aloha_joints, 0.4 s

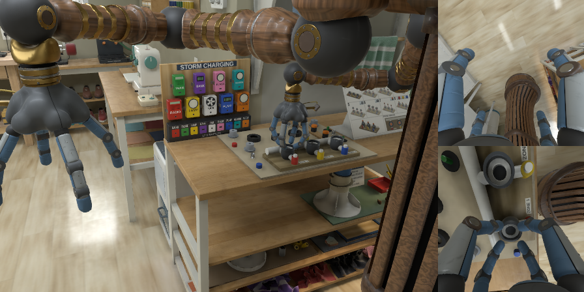R joints 69 62 -103 125 60 -96 -49, 517 -266 96, 0 0 -100, -28 96 0, 51, tips 0 -36 179, 33 0 178, 0 35 178, -34 0 178. L joints -5 88 84 123 -92 -96 61, 376 624 327, -1 0 -100, 100 -1 -1, 195, tips 0 110 179, 110 0 179, 0 -110 179, -110 0 179. Torso joints 377. Camera -231 768 639, 68 -60 -41, -66 -75 0
[-0.086, 1.540, 1.463, 2.149, -1.605, -1.678, 1.066, 1.00, 0.000, 0.110, 0.179, 0.110, 0.000, 0.179, 0.000, -0.110, 0.179, -0.110, 0.000, 0.179, 1.206, 1.084, -1.792, 2.174, 1.045, -1.676, -0.861, 0.26, 0.000, -0.036, 0.179, 0.033, 0.000, 0.178, 0.000, 0.035, 0.178, -0.034, 0.000, 0.178, 0.377]

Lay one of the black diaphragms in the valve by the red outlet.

[-0.086, 1.540, 1.463, 2.149, -1.605, -1.678, 1.066, 1.00, 0.000, 0.110, 0.179, 0.110, 0.000, 0.179, 0.000, -0.110, 0.179, -0.110, 0.000, 0.179, 1.211, 1.091, -1.784, 2.177, 1.055, -1.680, -0.866, 0.27, 0.000, -0.036, 0.179, 0.036, 0.000, 0.179, 0.000, 0.036, 0.179, -0.036, 0.000, 0.179, 0.377]
